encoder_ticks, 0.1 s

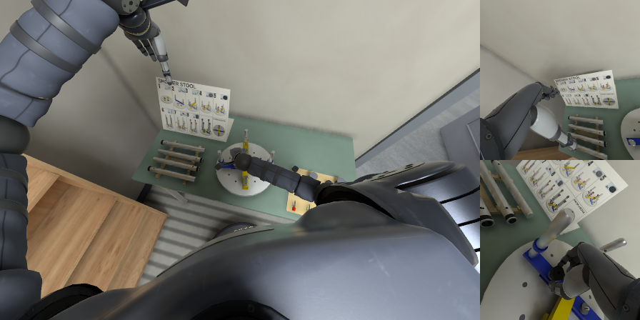R joints 10 21 -45 90 -8 -60 57, 479 -129 72, 0 0 -100, 100 -10 0, 20, tips 17 21 124, 15 69 126, 7 44 70, -10 41 63, -22 40 57. L joints 87 17 -67 91 52 -98 63, 603 24 539, 0 0 -100, -100 0 0, 96, tips 15 12 123, 21 -106 124, 4 -106 125, -13 -107 122, -28 -104 102. Torso joints 845. Base. Head -20 62. Camera 111 -22 819, 44 -16 -88, -34 -94 0
2164,2288,1540,3075,1953,1368,2699,20,17,21,124,15,69,126,7,44,70,-10,41,63,-22,40,57,3038,2246,1288,3078,2638,939,2760,96,15,12,123,21,-106,124,4,-106,125,-13,-107,122,-28,-104,102,845,0,0,2048,1821,2753

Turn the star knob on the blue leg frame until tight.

2164,2288,1540,3075,1953,1367,2699,20,5,22,124,26,68,126,7,44,69,-10,41,63,-21,40,57,3038,2246,1288,3078,2638,939,2760,96,15,12,123,21,-106,124,4,-106,125,-13,-107,122,-28,-104,102,845,0,0,2048,1823,2753
